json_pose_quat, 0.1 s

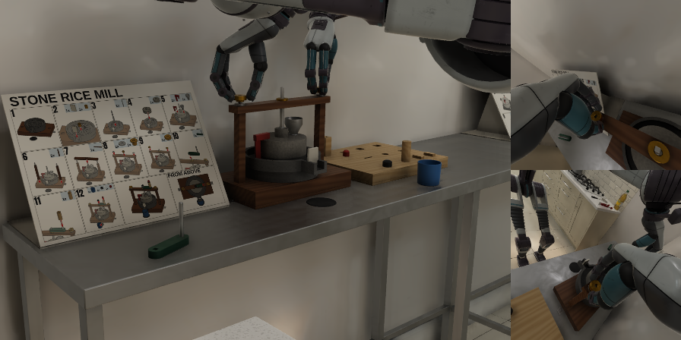R 739 -129 241, 0 1 -100, -51 86 1, 24, tips 21 35 153, 34 79 155, 9 80 154. L 736 120 245, 0 1 -100, -62 -78 -1, 23, tips 21 -36 154, 33 -78 155, 9 -80 155. Base. Camera -373 957 419, 76 -60 -25, -62 -78 0
{"right": {"position": [0.739, -0.129, 0.241], "rotation": [0.001, 0.263, -0.965, -0.004], "gripper": 0.024, "thumb": [0.021, 0.035, 0.153], "index": [0.034, 0.079, 0.155], "middle": [0.009, 0.080, 0.154]}, "left": {"position": [0.736, 0.120, 0.245], "rotation": [0.005, -0.945, 0.328, 0.000], "gripper": 0.023, "thumb": [0.021, -0.036, 0.154], "index": [0.033, -0.078, 0.155], "middle": [0.009, -0.080, 0.155]}, "base": [0.000, 0.000, 0.000]}

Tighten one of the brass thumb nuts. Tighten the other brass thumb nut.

{"right": {"position": [0.740, -0.129, 0.241], "rotation": [0.001, 0.257, -0.966, -0.004], "thumb": [0.021, 0.033, 0.153], "index": [0.034, 0.080, 0.154], "middle": [0.009, 0.076, 0.154]}, "left": {"position": [0.736, 0.121, 0.245], "rotation": [0.005, -0.942, 0.334, 0.000], "gripper": 0.007, "thumb": [0.021, -0.038, 0.153], "index": [0.033, -0.073, 0.155], "middle": [0.009, -0.079, 0.155]}}
